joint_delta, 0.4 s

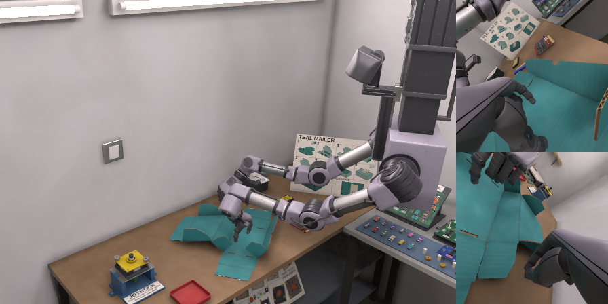R joints 47 -4 51 26 -65 -71, 720 -162 64, 29 -10 -95, 46 89 5, 0, tips 15 41 124, 21 50 125, 5 44 69, -12 41 61, -27 39 55. L joints 45 -14 53 29 -96 -98, 591 29 46, 12 -7 -99, 33 94 -2, 41, tips 15 -8 124, 24 -85 126, 5 -43 74, -11 -40 66, -27 -38 59. Torso joints 539. Base. Camera 226 1565 1119, 25 -88 -40, -96 -28 2

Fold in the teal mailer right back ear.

R498498503496503502500t501504499i500495498m500500500r500500501l500500501 L499500497498504497501t500500500i500499500m500500500r500500500l500500500 B500500500
